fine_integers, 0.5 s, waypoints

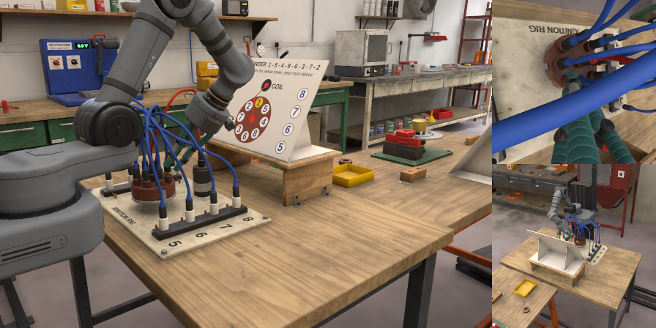R 424 190 141, -40 44 -81, -55 58 59, 19. Base. Camera -45 -748 446, 58 76 -29, 79 -61 -1
42430,18987,14140,10287,-25963,-8586,1923,0,0,0

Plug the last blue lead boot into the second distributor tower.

42521,18912,12687,10310,-26022,-8506,0,4,2,0
